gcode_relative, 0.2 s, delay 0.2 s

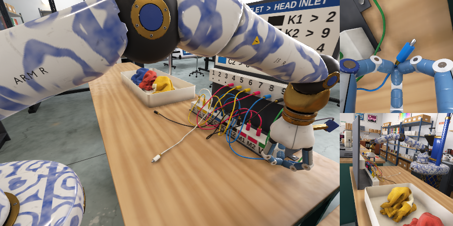R 710 -112 862, 12 7 -99, -81 -57 -14, 2, tips 0 -12 132, 10 6 132, -2 2 133. Base. Camera 291 -282 1190, 41 80 -44, 88 -47 -3

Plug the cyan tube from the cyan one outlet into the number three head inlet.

G91 G1 X-22.7 Y45.6 Z22.1 A-6.0 B-5.5 C9.6 S0.0
M100 (thumb) 0.0 0.6 -0.9
M100 (index) -2.0 -0.9 -1.4
M100 (middle) 1.1 -0.9 -0.9
